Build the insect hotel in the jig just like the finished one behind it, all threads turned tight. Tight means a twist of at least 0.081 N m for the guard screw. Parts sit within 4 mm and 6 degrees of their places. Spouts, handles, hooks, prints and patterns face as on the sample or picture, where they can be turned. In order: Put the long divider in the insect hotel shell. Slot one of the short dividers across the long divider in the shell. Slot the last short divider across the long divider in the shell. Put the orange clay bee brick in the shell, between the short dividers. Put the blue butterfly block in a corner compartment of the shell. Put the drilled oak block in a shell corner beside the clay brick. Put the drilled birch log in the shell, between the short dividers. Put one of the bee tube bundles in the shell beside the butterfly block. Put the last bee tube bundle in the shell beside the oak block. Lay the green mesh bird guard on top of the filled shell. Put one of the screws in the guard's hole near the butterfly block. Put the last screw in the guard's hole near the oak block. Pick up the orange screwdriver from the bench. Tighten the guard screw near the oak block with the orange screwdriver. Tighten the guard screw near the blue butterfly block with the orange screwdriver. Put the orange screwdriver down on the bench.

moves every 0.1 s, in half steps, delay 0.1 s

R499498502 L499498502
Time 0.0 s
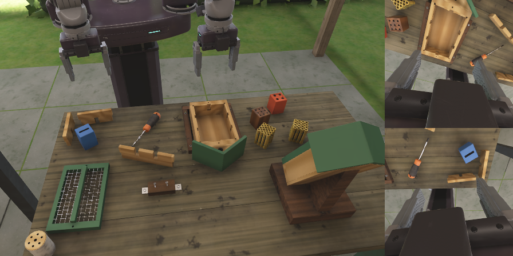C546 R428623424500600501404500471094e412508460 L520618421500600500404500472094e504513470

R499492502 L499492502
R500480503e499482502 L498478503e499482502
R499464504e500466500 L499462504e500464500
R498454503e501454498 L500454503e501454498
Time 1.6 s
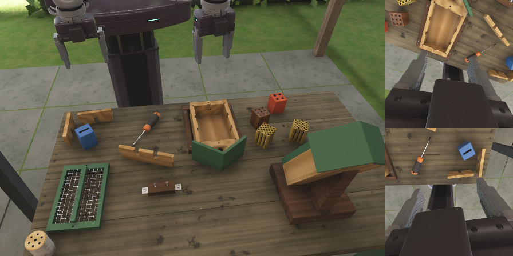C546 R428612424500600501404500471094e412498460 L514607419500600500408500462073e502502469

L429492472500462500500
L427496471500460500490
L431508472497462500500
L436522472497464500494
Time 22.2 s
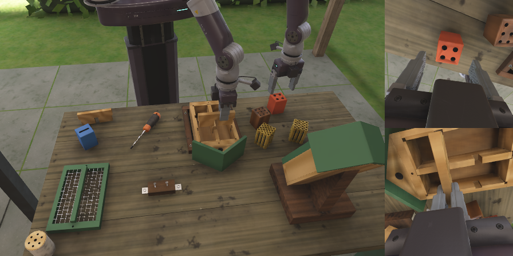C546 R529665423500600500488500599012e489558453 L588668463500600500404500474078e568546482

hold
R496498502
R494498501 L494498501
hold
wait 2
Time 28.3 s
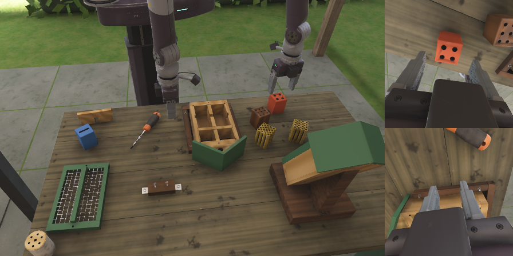C546 R479668434500600500483500599039e472541442 L588668463500600500404500474078e567546482

R391502524500498500500
R391504524
R389504522499496502500
R389506522
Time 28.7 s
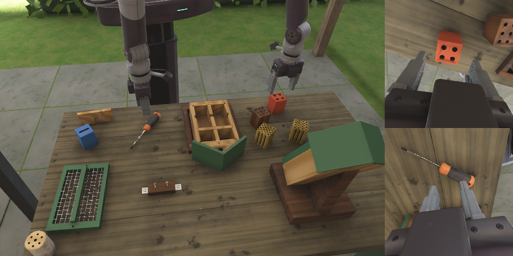C546 R457669438501600500481501598039e458542434 L588668463500600500404500474078e567546482

R388508524500498503500
R389508525500498503500
R388508524
R393508523499498502500
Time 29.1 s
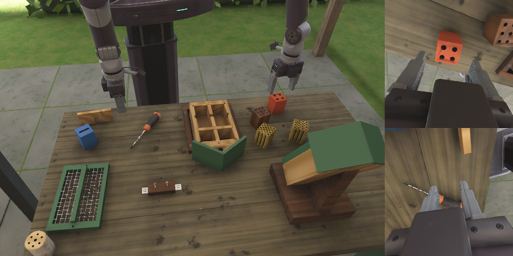C546 R434670443501600500480500598039e435545426 L588668463500600500404500474078e567546482

R402508522
R421506519500498503500
R446504512500498503500
R471502506
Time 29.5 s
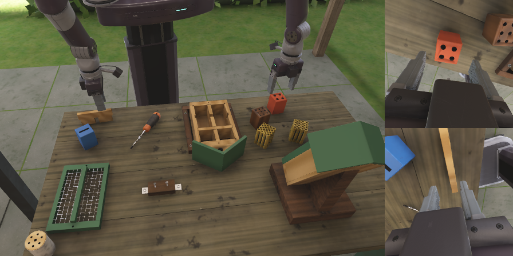C546 R418671447501600500478500598039e414548426 L587668463500600500404500474078e567546482

R488500503
hold
hold
hold
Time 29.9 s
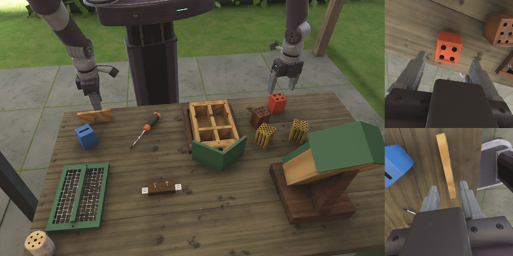C546 R416672447500600500478500598039e412548427 L588668463500600500404500474078e567546482

hold
hold
R500500500
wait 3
R502514504
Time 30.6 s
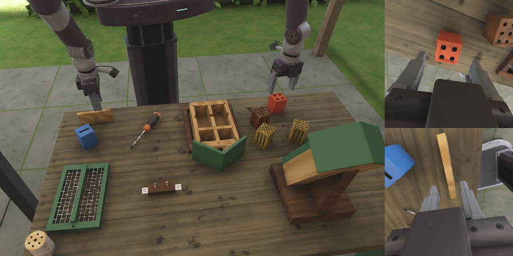C546 R417672447500600500478500598039e413548426 L588668463500600500404500474078e567546482

R504530505
R502544507
R501550506
R500544503
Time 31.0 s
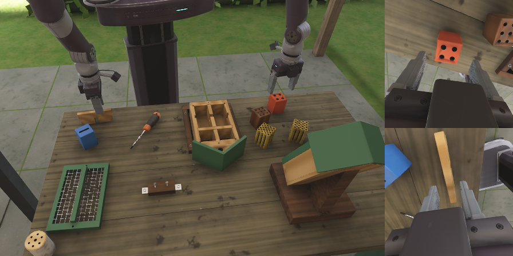C546 R417679448500600500478500598039e413557425 L588668463500600500404500474078e567546482

R499530502
R499514502
hold
hold
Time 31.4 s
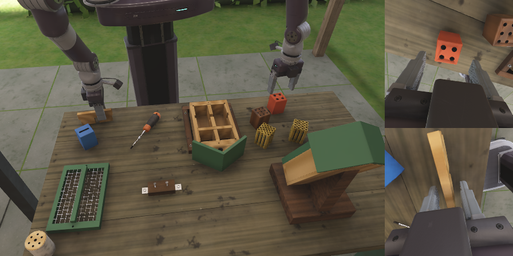C546 R417685448500600500478500598039e413562424 L588668463500600500404500474078e567546482

R499500502500498500468
R499500502
hold
hold
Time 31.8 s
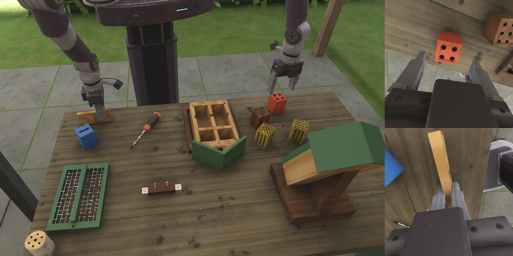C546 R417685448500600500477500597013e413562424 L588668463500600500404500474078e567546482

hold
hold
R499486502
R499470502
R499448502
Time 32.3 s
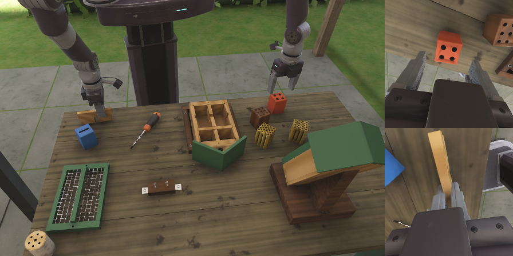C546 R417682448500600500477500597012e413559424 L588668463500600500404500474078e567546482

R500430503
R509422502
R520426500
R547446497
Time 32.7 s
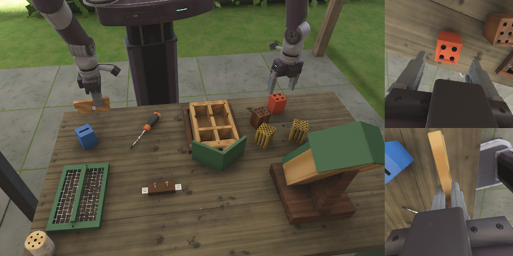C546 R419667448500600499477500597012e416543428 L588668463500600500404500474078e567546482

R575466496500502500500
R598482495
R608490495500504497500
R611494495
